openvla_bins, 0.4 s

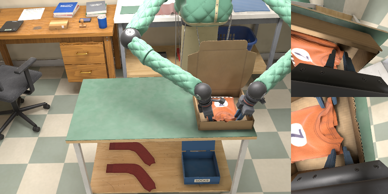R 350 116 1649, 33 68 66, 0 70 -72, 24. L 494 112 1645, -26 69 67, 0 70 -72, 24. Base. Camera 1165, -4 -78 -62

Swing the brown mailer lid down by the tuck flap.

128 133 121 122 129 130 55 128 134 120 121 129 127 56 128 128 128
